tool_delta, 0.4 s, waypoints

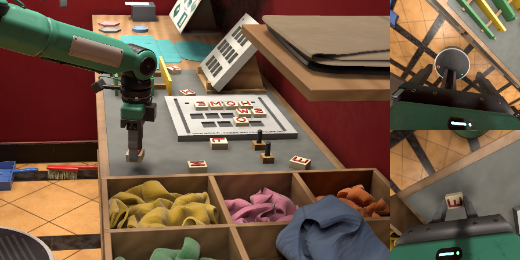R -113 580 1342, 0 100 0, 11 0 99, 41. L -416 352 1939, 0 100 0, 64 0 -77, 110. Base. Camera 636, 1 37 93, 100 -4 0

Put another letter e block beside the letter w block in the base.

R456580473500500500490 L500499500500500502500
